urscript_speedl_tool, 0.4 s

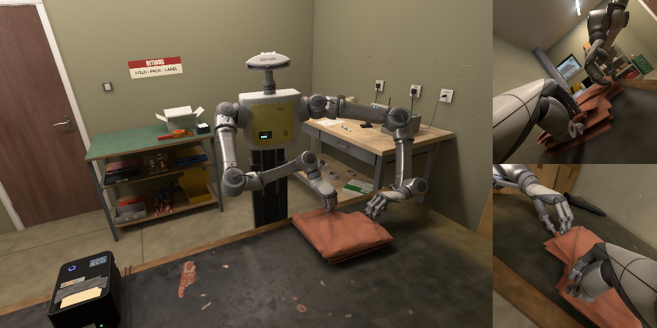R 316 716 1026, 9 99 5, 49 -1 -87, 8, tips 16 38 135, 24 63 135, 6 60 135, -12 63 131. L 477 722 955, -61 75 -27, 69 66 29, 19, tips 16 -33 134, 24 -67 134, 6 -68 134, -11 -66 132. Base. Camera 768, -3 42 91, 100 8 0

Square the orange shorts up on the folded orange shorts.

speedl(in_tool([0.000, 0.000, 0.000, 0.00, 0.00, 0.00]), a=5) # right
rq_move(231) # right
set_thumb([0.000, 0.000, 0.000]) # right
set_index([0.000, 0.000, 0.000]) # right
set_middle([0.002, 0.007, 0.002]) # right
set_ring([0.003, 0.001, 0.003]) # right
speedl(in_tool([0.000, -0.002, 0.000, 0.00, 0.00, 0.00]), a=5) # left
rq_move(255) # left
set_thumb([0.001, -0.011, -0.003]) # left
set_index([0.000, 0.009, -0.002]) # left
set_middle([0.000, 0.008, 0.000]) # left
set_ring([0.000, 0.007, 0.000]) # left
set_base([0.000, 0.000, 0.000])
